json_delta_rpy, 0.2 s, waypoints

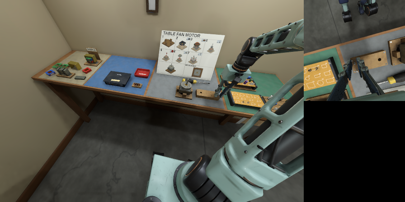R 509 -157 54, 0 1 -100, 0 100 1, 19. Base. Camera -6 152 522, 61 14 -78, 22 -98 0

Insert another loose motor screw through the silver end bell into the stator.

{"arm": {"position": {"x": 0.0, "y": 0.0, "z": 0.2}, "grip": 0.00}, "base": {"forward": -0.1, "left": 0.0, "turn_left": 0.0}}
